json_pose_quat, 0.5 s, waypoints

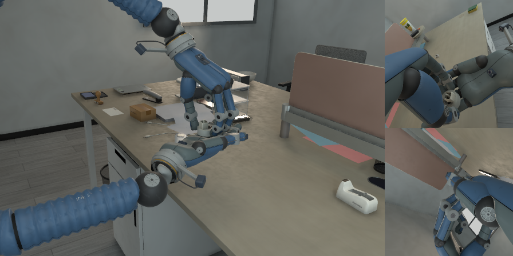R 834 339 352, 17 53 83, 26 79 -55, 45, tips 92 165 119, 46 229 155, 8 245 163, -30 231 156. L 800 357 266, 3 7 -100, -95 30 -1, 46, tips 27 -39 198, 42 -110 200, 11 -111 199, -19 -69 90. Camera 968 -557 625, -21 91 -37, 97 23 2
{"right": {"position": [0.834, 0.339, 0.352], "rotation": [0.946, -0.285, 0.043, -0.150], "gripper": 0.045, "thumb": [0.092, 0.165, 0.119], "index": [0.046, 0.229, 0.155], "middle": [0.008, 0.245, 0.163], "ring": [-0.030, 0.231, 0.156]}, "left": {"position": [0.800, 0.357, 0.266], "rotation": [0.032, -0.590, 0.807, 0.018], "gripper": 0.046, "thumb": [0.027, -0.039, 0.198], "index": [0.042, -0.110, 0.200], "middle": [0.011, -0.111, 0.199], "ring": [-0.019, -0.069, 0.090]}}

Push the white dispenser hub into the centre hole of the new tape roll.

{"right": {"position": [0.834, 0.338, 0.352], "ring": [-0.030, 0.231, 0.155]}, "left": {"position": [0.800, 0.356, 0.264], "gripper": 0.031, "thumb": [0.027, -0.047, 0.197], "index": [0.041, -0.107, 0.199], "middle": [0.011, -0.106, 0.198], "ring": [-0.019, -0.068, 0.090]}}
